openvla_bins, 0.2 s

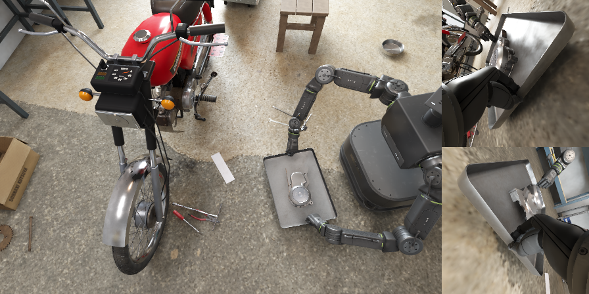R 404 35 1642, -22 50 84, 14 87 -48, 0, tips 13 34 104, 20 43 105, 6 43 105, -8 34 48, -18 34 44. L 463 395 1443, -22 50 84, 15 87 -48, 0, tips 13 -34 104, 20 -43 105, 5 -43 105, -8 -34 48, -18 -35 43. Base. Camera 1551, -7 -47 -88

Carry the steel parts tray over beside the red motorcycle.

128 128 128 128 128 128 0 128 128 128 128 128 128 128 128 128 128 128 128 128 129 127 128 128 127 128 128 128 0 127 128 128 128 128 128 128 128 128 128 127 127 128 127 127 128 128 128
